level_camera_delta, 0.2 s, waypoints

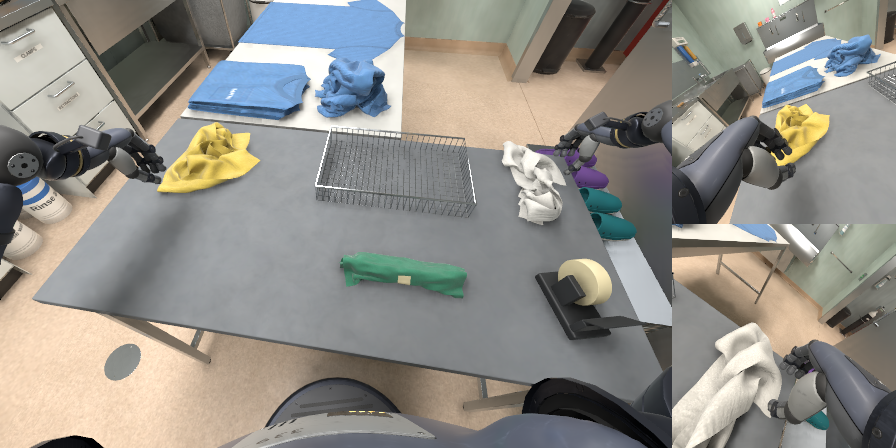R 571 482 541, -3 100 4, 12 -4 99, 48, tips 15 15 124, 21 79 126, 4 78 125, -13 79 121, -28 80 110. L -351 389 403, 24 95 20, 10 18 -98, 12, tips 15 -34 124, 21 -60 126, 4 -60 125, -13 -61 121, -27 -63 109. Base. Head -6 54. Camera 1371, 0 81 58, 100 0 0

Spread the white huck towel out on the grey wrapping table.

R500508501500500500499t500500500i501500500m500500500r500500500l500500500 L500500500500500500501t500501500i500500500m500500500r500499500l500500500 B500500500 E499500
